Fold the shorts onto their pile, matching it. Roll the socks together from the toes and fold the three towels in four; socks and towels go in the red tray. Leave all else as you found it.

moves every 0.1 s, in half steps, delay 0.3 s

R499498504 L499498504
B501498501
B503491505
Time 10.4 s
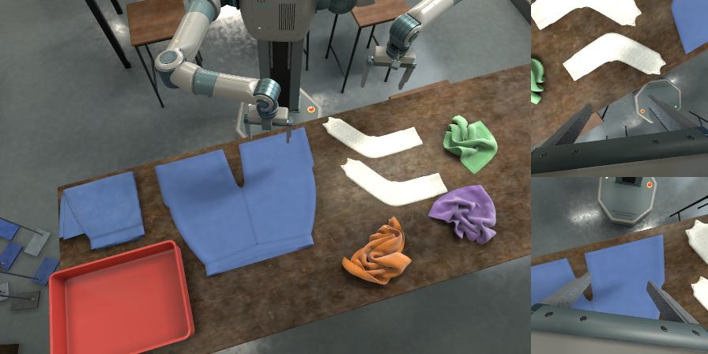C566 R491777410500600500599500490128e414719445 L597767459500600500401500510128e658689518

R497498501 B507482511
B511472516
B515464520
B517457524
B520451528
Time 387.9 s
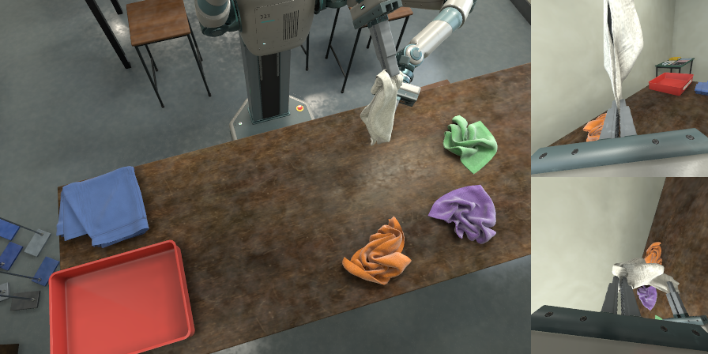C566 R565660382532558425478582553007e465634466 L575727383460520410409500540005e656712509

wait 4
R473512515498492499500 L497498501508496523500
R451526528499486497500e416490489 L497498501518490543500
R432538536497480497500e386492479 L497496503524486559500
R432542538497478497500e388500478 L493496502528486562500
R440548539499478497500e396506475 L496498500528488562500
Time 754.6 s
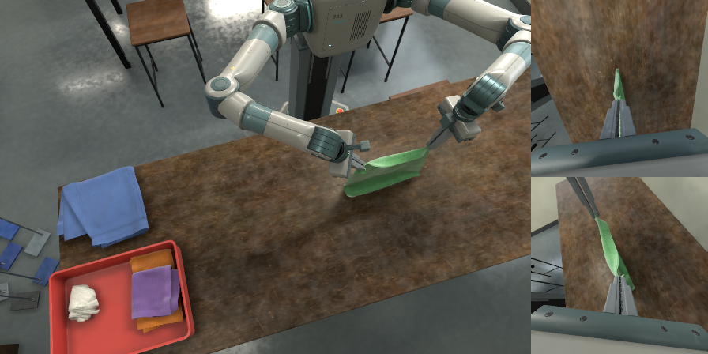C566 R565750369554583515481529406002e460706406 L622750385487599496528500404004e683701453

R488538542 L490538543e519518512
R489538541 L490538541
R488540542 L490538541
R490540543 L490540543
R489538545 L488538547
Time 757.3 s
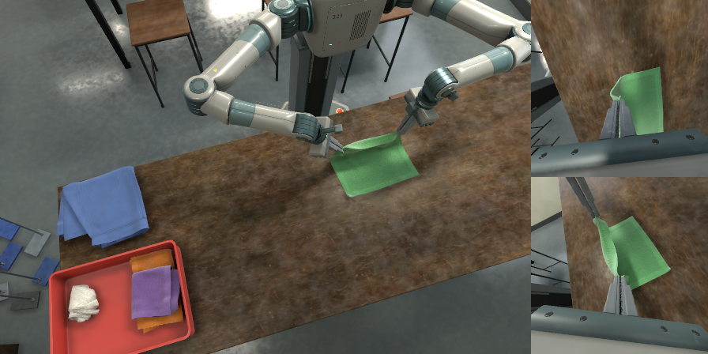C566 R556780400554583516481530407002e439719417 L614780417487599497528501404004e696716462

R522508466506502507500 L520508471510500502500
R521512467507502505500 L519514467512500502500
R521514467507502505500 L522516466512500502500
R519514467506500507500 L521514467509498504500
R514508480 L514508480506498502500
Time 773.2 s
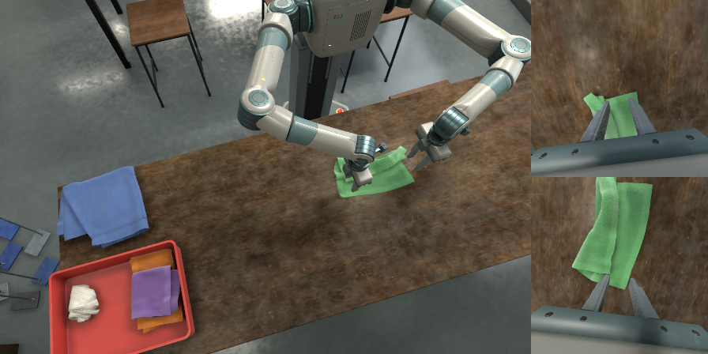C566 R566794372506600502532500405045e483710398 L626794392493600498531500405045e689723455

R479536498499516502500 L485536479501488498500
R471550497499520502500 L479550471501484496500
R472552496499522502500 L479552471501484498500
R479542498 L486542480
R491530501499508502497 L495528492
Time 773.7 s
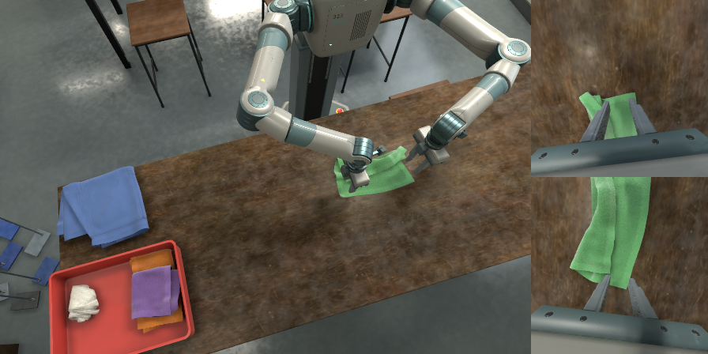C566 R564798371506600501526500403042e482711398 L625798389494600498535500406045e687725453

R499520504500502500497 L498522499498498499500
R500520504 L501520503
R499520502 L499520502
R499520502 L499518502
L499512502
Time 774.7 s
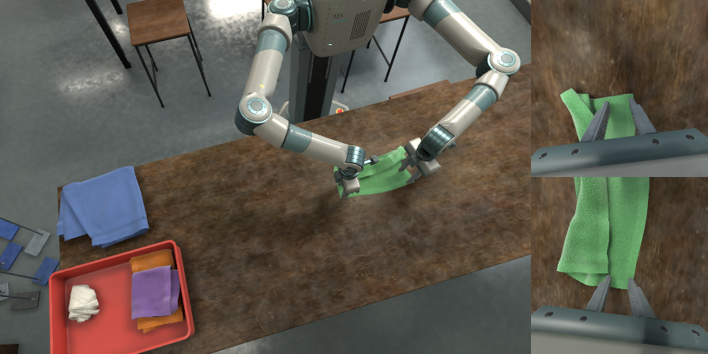C566 R561809371505600501517500402039e481718398 L622809385495600498541500409045e682732450

R499506502500500500493 L501506503500500500490
L501506503500500500495
hold
L499504502500500500497
hold
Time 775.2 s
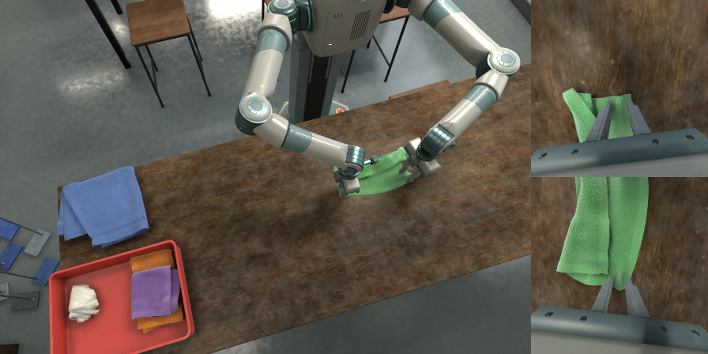C566 R561809371505600501518500402027e481718398 L622809385495600497541500409030e682732450

R499506502500500500493 L501504503500500500495
hold
R499504502500500500493 L501504503500500500492
hold
R499504502500500500495 L501504503500502500494
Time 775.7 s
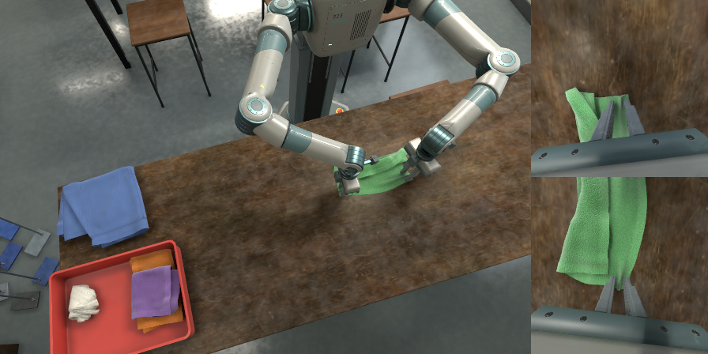C566 R561809371505600501518500402020e481718398 L622809385495600497541500409023e682732450

L501502503
hold
hold
R499502502 L500502504500500500495
hold
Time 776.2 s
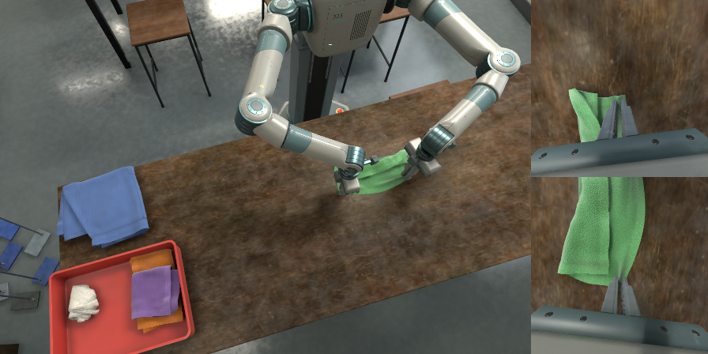C566 R561809371505600501518500402007e481718398 L622809385495600497541500409009e682732450

hold
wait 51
R501484503500498500500 L499482504
R501464503500496500500e502480501 L498464506502504501500
R501448503500496500495e504468501 L498448506
R499442502500496500500 L497444507499506502500e498466495
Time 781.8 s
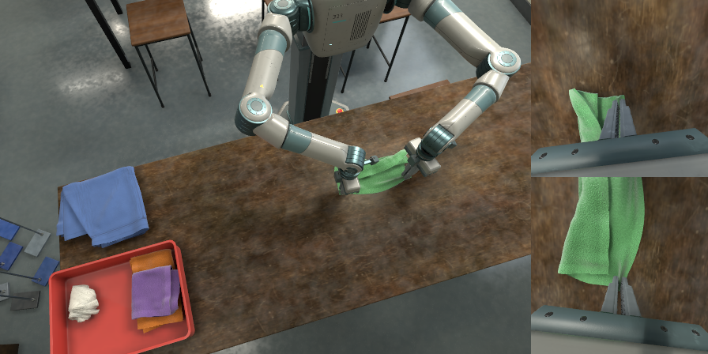C566 R561809371505600501518500402007e480718398 L622809385495600497541499409005e682732450

R501444503501496498500 L498442506499506502500
R502444501501496498500 L498442506499506502500
R502444501501496498500 L499444504502506501500
R502442501500496500500 L497444503500506500500
R502436501500496500500 L499438504500506500500
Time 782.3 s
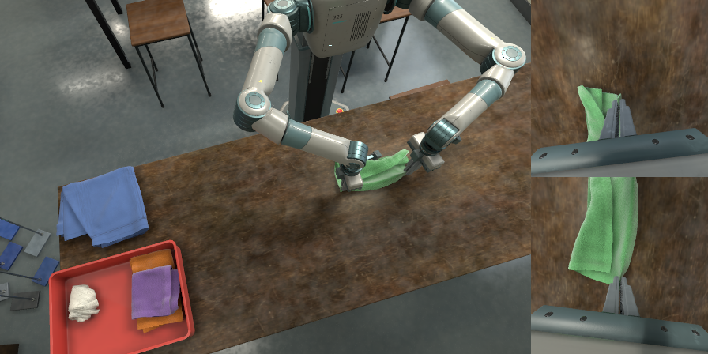C566 R561799370506600501520500402004e480712399 L622799386494600498538500407005e683725450

R502428501500496500500 L498430506
R502424501500496500500 L499422504500504500500
R502420501500496500500 L499420504500504500500
R500422500500496500500 L499420502500506500500
R500420500500496500500 L499422502
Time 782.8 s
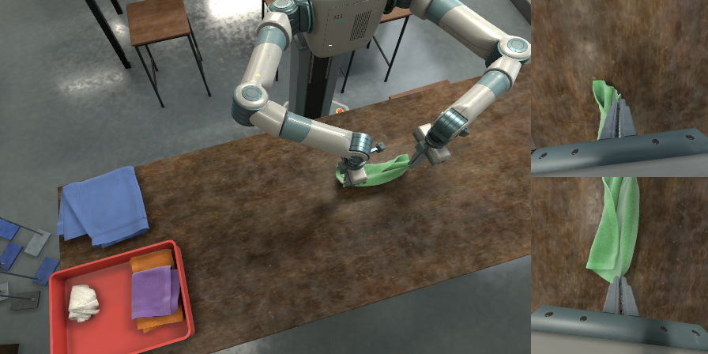C566 R562786370507600502523500403004e479706400 L621786386494600498534500406005e683718450

R500422500500496500500e510462506 L499422502500506500500
R502422501500496500500 L499422502
R502422501500496500500 L501422503500506500500
R503422499500496500500 L499422502
R505424493 L502424494
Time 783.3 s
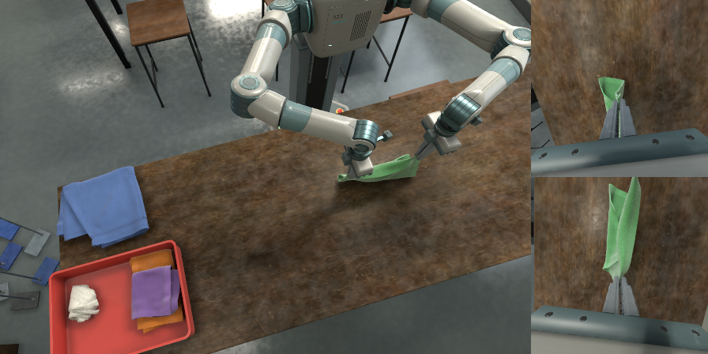C566 R562768369507600502526500403004e479697401 L621768386493600498531500405005e682709451

R506426485 L505426487
R505428481 L507430481
R508430479 L506430479498502499500
R507430481 L505430481
R505430481e535468505 L507428481
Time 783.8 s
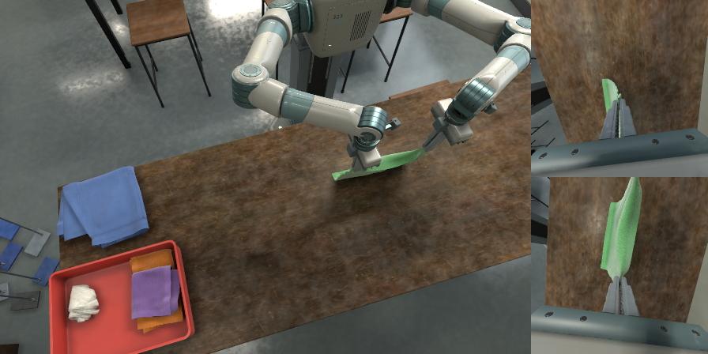C566 R563751368507600502528500404004e481690403 L621751385493600499528501404005e679700450

R505428481 L507430481
R507434481 L505434481
R504454489 L504454489
R504478495
L502494501
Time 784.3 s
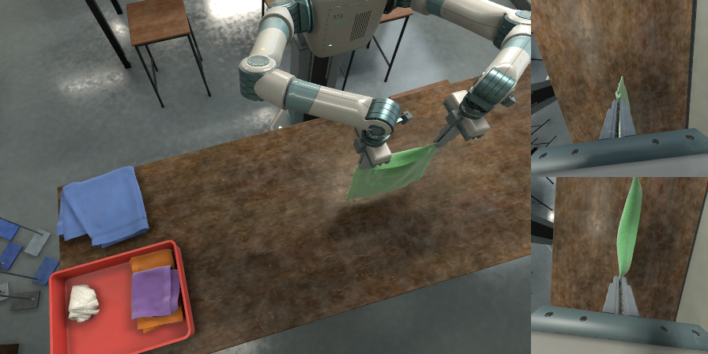C566 R564736363507600503528501404004e487682405 L623736380493600498528500404005e673692449

hold
hold
hold
hold
hold
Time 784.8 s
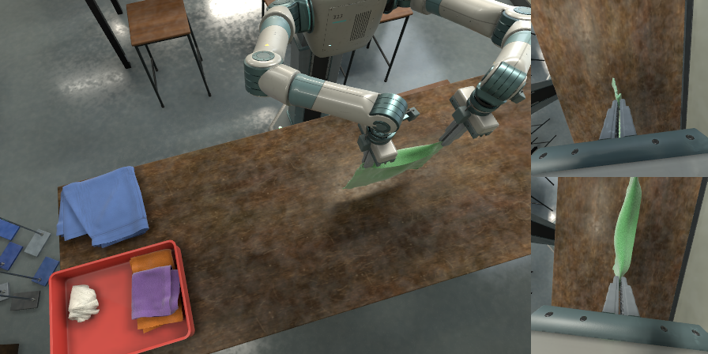C566 R565730361507600502528500404004e490680405 L623730378493600498528500404005e671689448

L500500504
hold
hold
hold
hold
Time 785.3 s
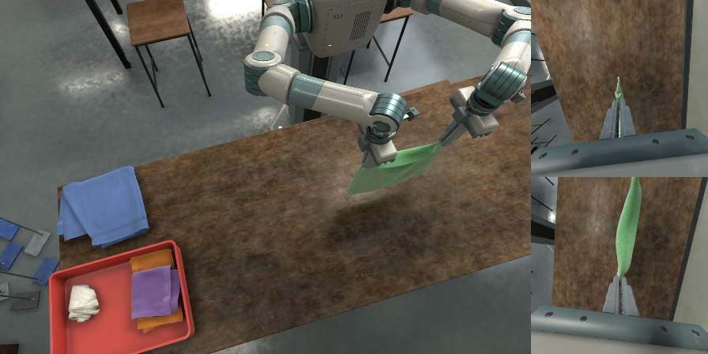C566 R565730361507600502528500404004e490680405 L623730378494600498528500404005e671689448

hold
hold
hold
hold
hold
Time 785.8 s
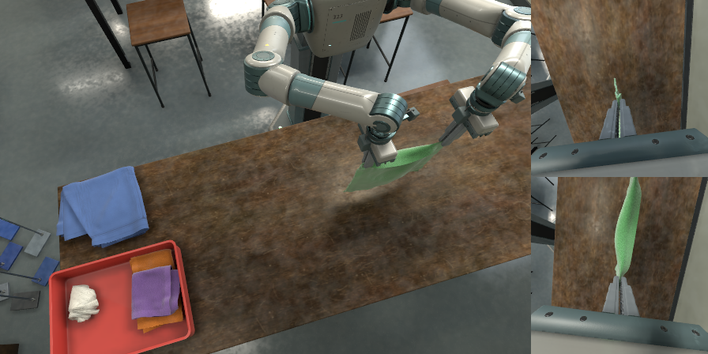C566 R565730361507600502528500404004e490680405 L624730378494600498528500404005e671689448

hold
hold
hold
hold
hold
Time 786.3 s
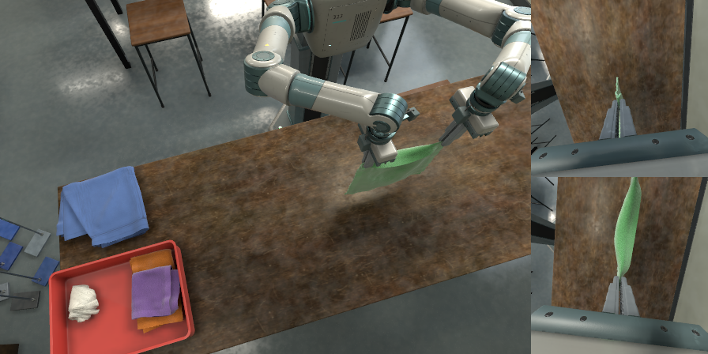C566 R565730361507600502528500404004e490680405 L624730378493600498528500404005e671689448

hold
hold
hold
hold
hold
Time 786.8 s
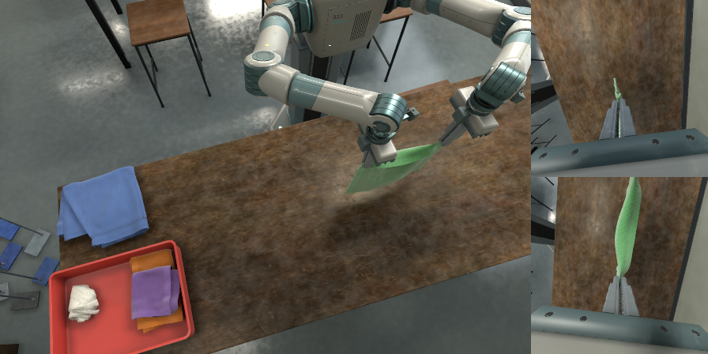C566 R565730361507600502528500404004e490680405 L624730378493600498528500404005e671689448

hold
hold
hold
hold
hold
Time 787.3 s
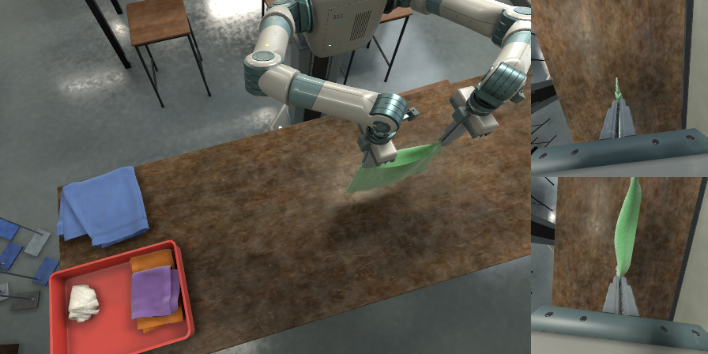C566 R565730361507600502528500404004e490680405 L624730378493600498528500404005e671689448

hold
hold
hold
hold
hold
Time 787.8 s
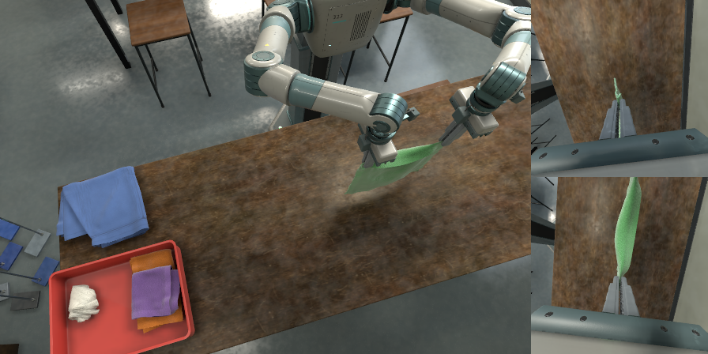C566 R565730361507600502528500404004e490680405 L624730378493600498528500404005e671689448

hold
hold
hold
hold
hold
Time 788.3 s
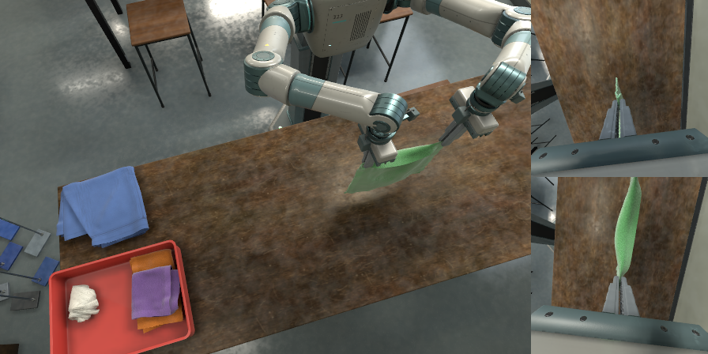C566 R565730361507600502528500404004e490680405 L624730378494600498528500404005e671689448

hold
hold
hold
hold
hold
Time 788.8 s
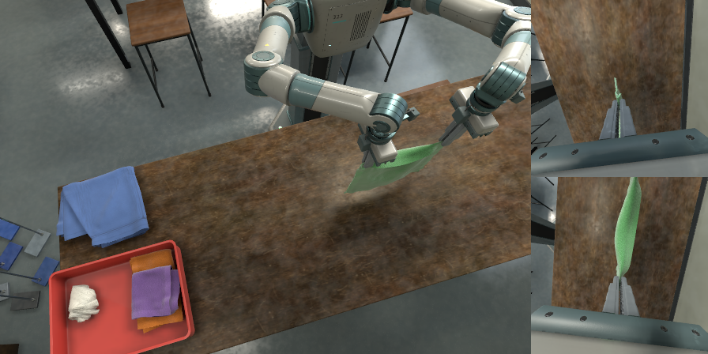C566 R565730361507600502528500404004e490680405 L624730378493600498528500404005e671689448

R499518502 L501518503
R500540500 L502540501
R500558500 L503556499
R502560501 L500558500
R496554516 L496554516
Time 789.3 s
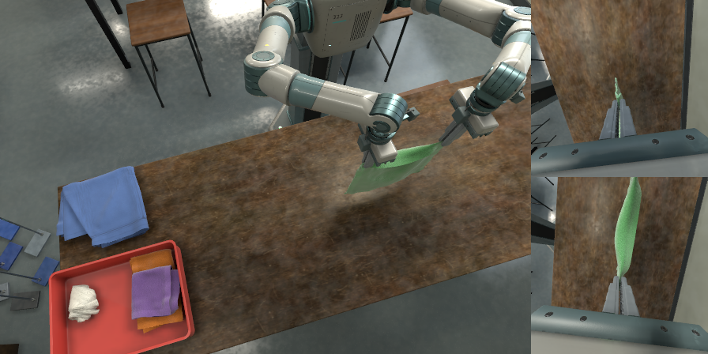C566 R565731361507600502528500404004e490680405 L624731378494600498528500404005e671689448

R491546533 L490546532
R487542544 L489542545
R486540548 L488540549e527520513
R486540546e474516501 L488542547
R488542542e476512501 L488542542
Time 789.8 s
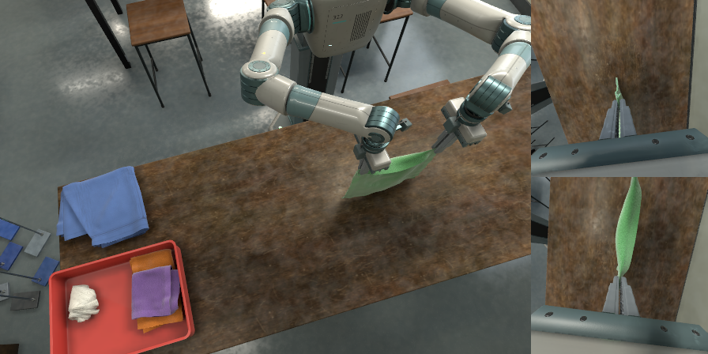C566 R564744362507600502528500404004e486686403 L623744379494600498528500404005e675696449

R490540541e478514500 L488542542
R490540541 L489540541
R490540543 L490540543
R488540542 L490540543
R488540542 L490540543
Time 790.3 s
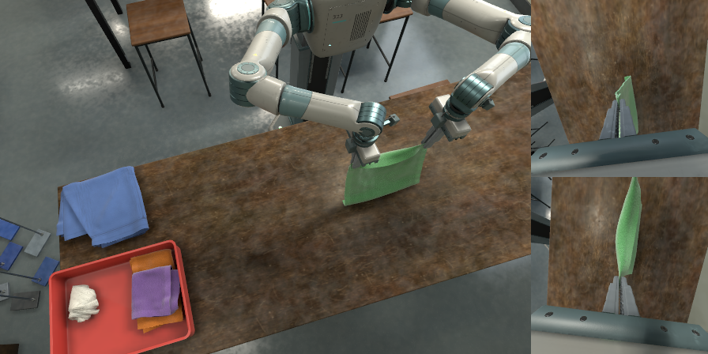C566 R561753372507600502528500404004e478689404 L620754389494600498528500404005e682700452

R488542542 L488542542
R486542546 L487542544
R486544548 L486544546
R488544549 L488544549
R488544549e487516501 L487544551
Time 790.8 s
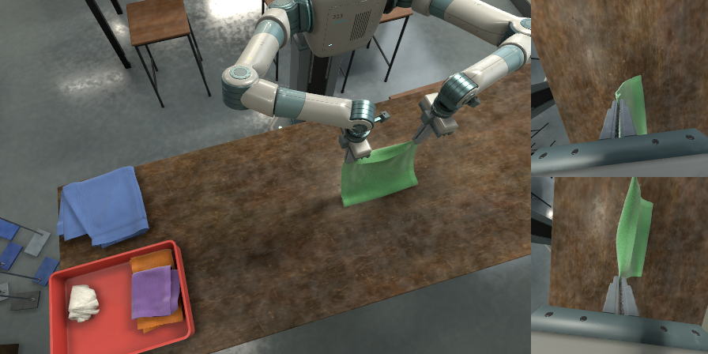C566 R559763381507600502528500404004e473693404 L618763398494600498528500404005e687705454

R488546549 L487546551
R487546551 L487546551
R487546551 L486546548
R486542548 L486542546
R491528533 L491530533
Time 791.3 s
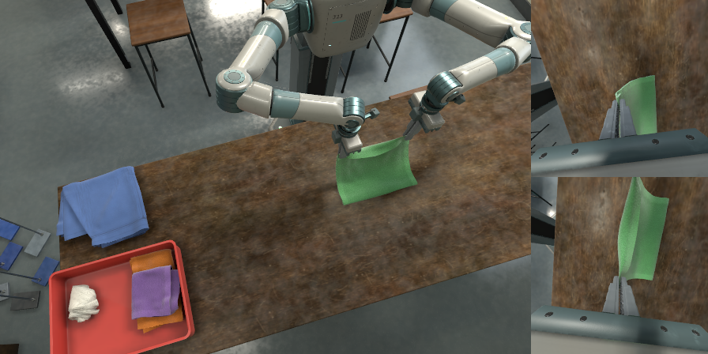C566 R556774391507600502528500404004e468697405 L615774408494600498528500404005e690711456

hold
hold
hold
hold
hold
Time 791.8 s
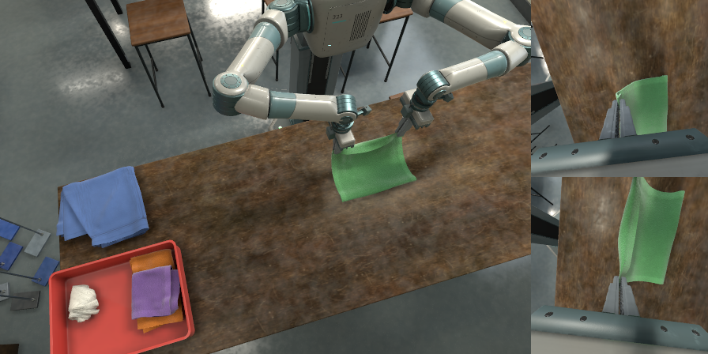C566 R553782399507600502528500404004e465701405 L612782417494600498528500404005e692716457

hold
R504478484 L503478486
R510460469 L510458469
R513444456 L513444456
R514442454 L514442454e488466493
R515440454 L514442454
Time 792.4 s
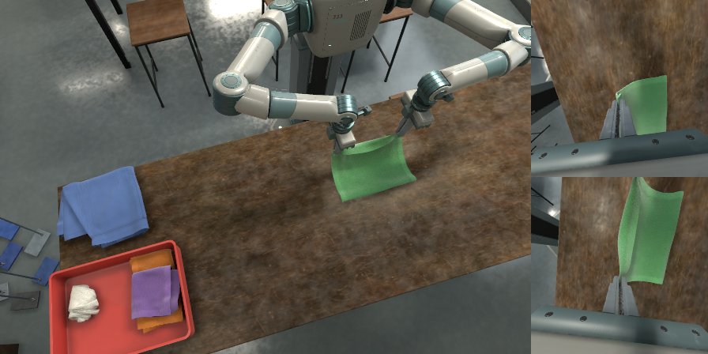C566 R554780398507600502528500404004e465701405 L613780415493600498528500404005e692715457

R515442454 L514442454
R513442456e527474497 L514442454
R514442454 L515442454
R514442454 L515440454
R515444456 L514442458
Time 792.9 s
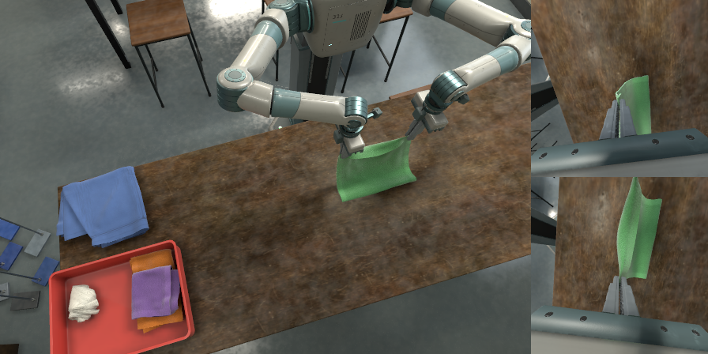C566 R557768387507600503528501404004e469696405 L616768404493600498528500404005e689708456

R511444466 L509446465
R507448475 L507448475
R504450484 L505450482
R505452487 L505450487
R505450487 L505452487
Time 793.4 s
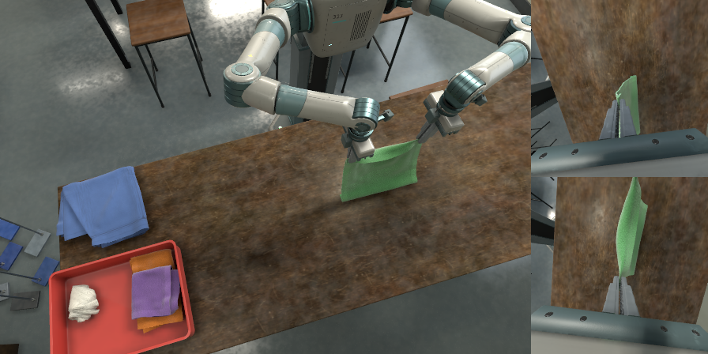C566 R560755377507600503528501404004e475690405 L619755394493600498528500404005e685702454

R505454487 L504456489
R501468503 L501468503
R496484522 L494482521
R491492535e488490508 L491492535
R489494539 L489494539
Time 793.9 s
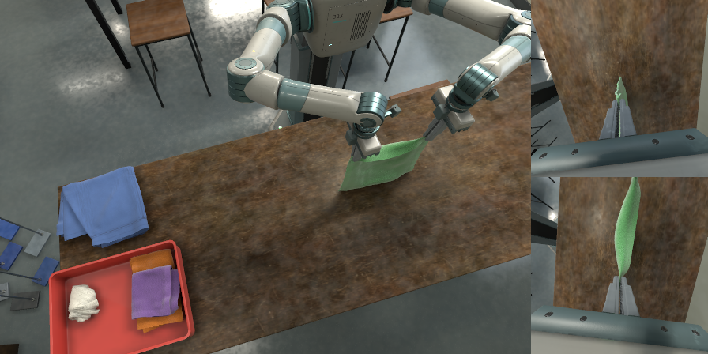C566 R561745373507600502528501404004e478686405 L620745391493600498528500404005e681696453

R489494539 L489496539
R489498539 L490498537
R489506539 L489506539
R489514541 L489514541
R488518542 L490520543e515506510
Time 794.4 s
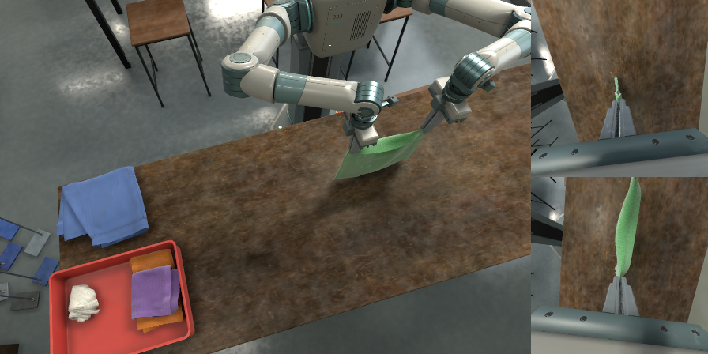C566 R559743380507600502528500404004e475684407 L618743397494600498528500404005e683695455

R488520542 L490522543
R490528541 L490526541
R491536539 L489534539
R490540537 L490540537
R490540537 L490542537
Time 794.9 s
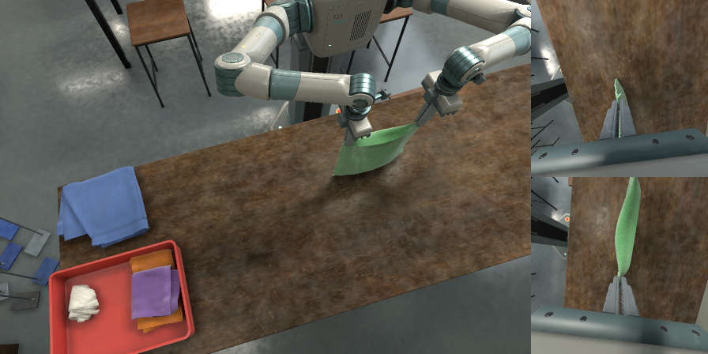C566 R556747389507600502528500404004e470684408 L615747406494600498528500404005e687696457

R489542539 L489542539
R489542539e487514499 L489542539
R490542537 L490542537
R491542535 L491544535
R491544533 L491544533
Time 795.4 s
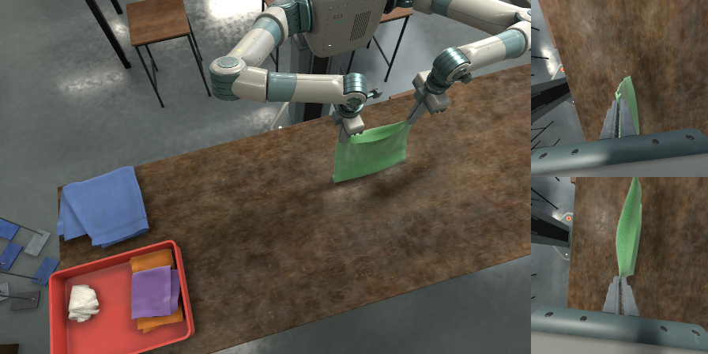C566 R554757397507600502528500404004e466688409 L613756414494600498528500404005e690700458

R492544531 L491546533
R492544531 L492544531
R492544531 L492544531
R491546533 L491544533
R491546533 L491544533
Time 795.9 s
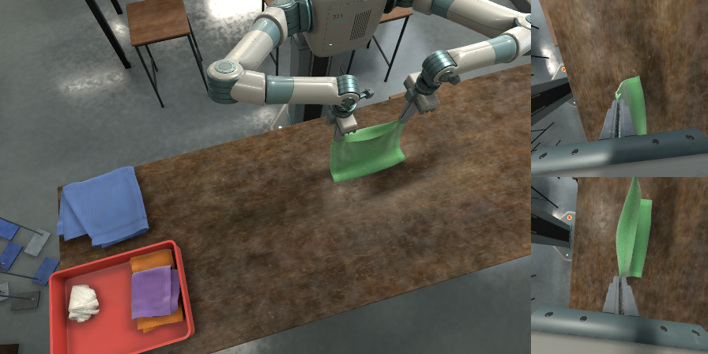C566 R552767404507600502528500404004e463692408 L611767421494600498528500404005e692705459

R491546533e497518497 L491544533e504524500
R492542531 L492542531e504524500
R494526521 L494528521e503518499
R498512512 L498514512e502506501
Le500504500
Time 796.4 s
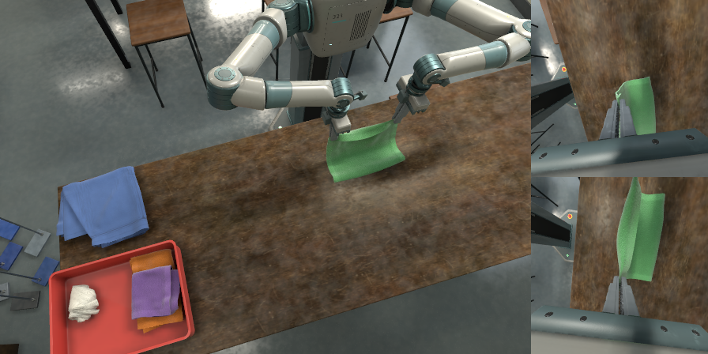C566 R550777410507600502528500404004e462697407 L609776427494600498528500404005e693711459

hold
hold
hold
hold
hold
hold
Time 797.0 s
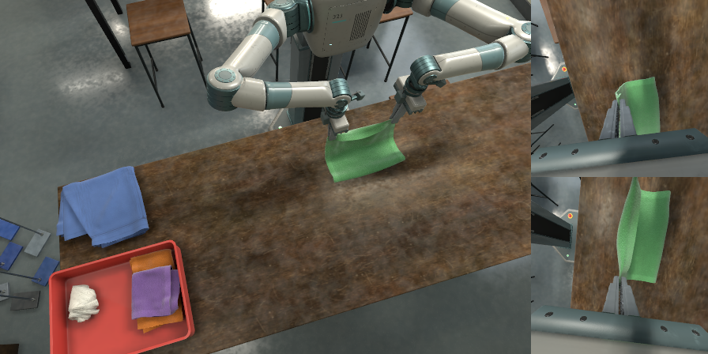C566 R550780413507600502528500404004e461698407 L608780430493600498528500404005e693713459

R500494500 L500494500
R505476487 L504476484
R510454469 L510454469
R514440458 L514440458
R515436454 L515436454
R515436456 L514436454
R513436456 L513436456
R513436456 L513436456
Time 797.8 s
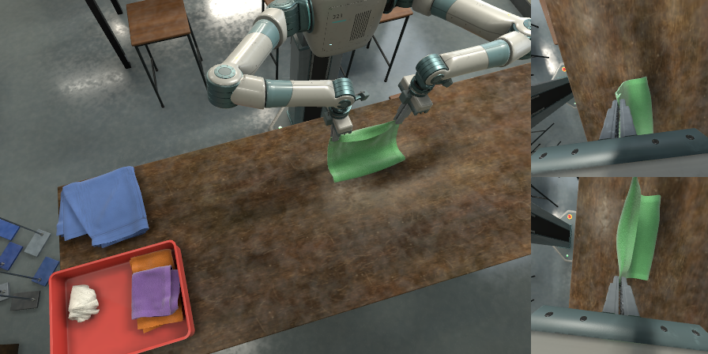C566 R551773407507600503528501404004e462696408 L610773424493600498528500404005e693710459

R513438456 L513438456
R515438454e523472500 L513438456
R515438454 L515440456
R513438456 L515440456e481470493
R512440458 L515438456e479468492
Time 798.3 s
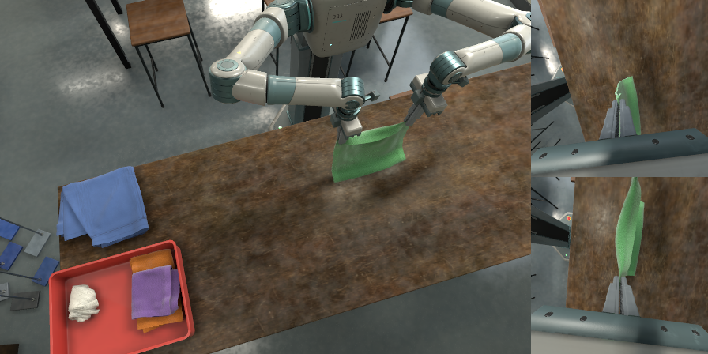C566 R554759396507600503528501404004e465690408 L613759413493600498528500404005e690703458

R512440458 L513438456e478468491
R515440456 L512440458
R515440456 L512440458
R515444456 L515442454
R516456448 L516456446
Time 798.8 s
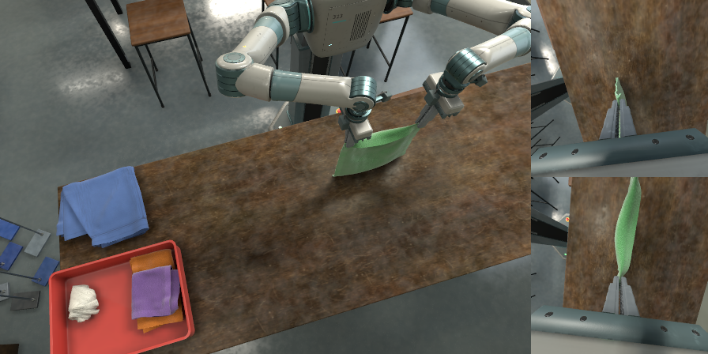C566 R557745386507600503528501404004e471684408 L616745403493600498528500404005e686696457

R517470438 L517472438
R520482431 L520482433
R521486429 L521486429
R521486429 L521486429
R520484431 L522484431
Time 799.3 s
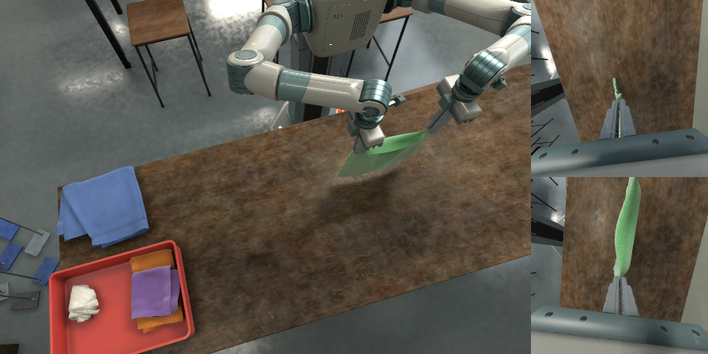C566 R561735373507600503528501404004e479681407 L620735390493600499528501404005e680691453

R521484433 L521482433
R520484437 L520484437
R513488456 L513490456
hold
hold
